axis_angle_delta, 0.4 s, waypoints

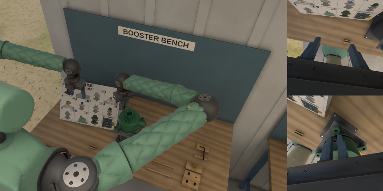R 696 -113 990, -1 0 -100, 73 -69 0, 12. L 617 147 1061, 0 0 -100, -1 -100 0, 68. Base. Camera -151 -510 1997, 68 22 -70, 34 -94 4

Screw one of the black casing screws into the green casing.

right position: 0.0 -0.1 -1.2; rotation: -0.12 -0.58 0.80 0.3; gripper: 0.0
left position: 0.0 -0.1 0.1; rotation: 0.70 -0.72 0.06 0.1
base: 0.0 0.0 0.0
